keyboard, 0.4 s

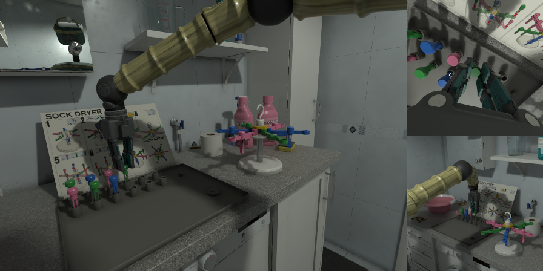R -269 212 607, 0 100 1, 64 -1 77, 20. Base. Camera 307, -1 22 98, 100 5 0

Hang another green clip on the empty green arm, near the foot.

> d21 r52 w1 e3 x20
